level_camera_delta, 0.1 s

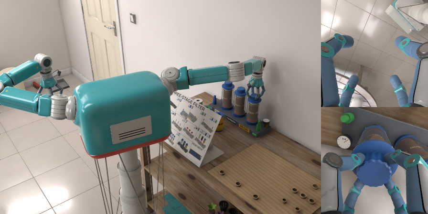R 506 1041 1803, 0 100 0, -9 0 100, 41, tips 0 -27 122, 26 0 122, 0 28 122, -28 0 122. L -626 913 1649, 0 100 0, 96 0 29, 80, tips 0 46 123, 47 0 123, 0 -47 123, -46 0 123. Base. Camera 1259, -2 52 86, 100 5 0

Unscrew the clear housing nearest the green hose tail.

R500499500500477500485t500519491i471500485m500469484r531500484 L500500500t500499500i500500500m500500500r500500500 B500500500
